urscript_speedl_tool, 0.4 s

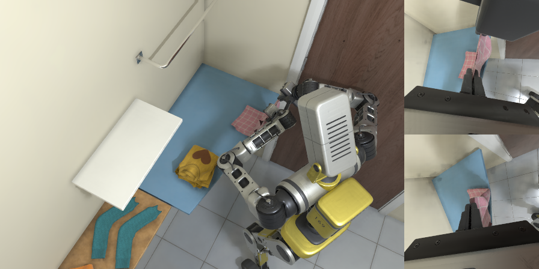R 361 1345 981, -37 84 40, 72 53 -45, 2. L 302 1363 908, -16 75 64, 72 53 -45, 2. Base. Camera 1554, 0 86 50, 100 0 0

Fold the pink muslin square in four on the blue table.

speedl(in_tool([-0.006, 0.011, 0.067, -0.23, -0.01, -0.02]), a=5) # right
rq_move(255) # right
speedl(in_tool([-0.031, 0.014, 0.062, -0.21, 0.02, -0.10]), a=5) # left
rq_move(255) # left
set_base([0.000, 0.000, 0.000])
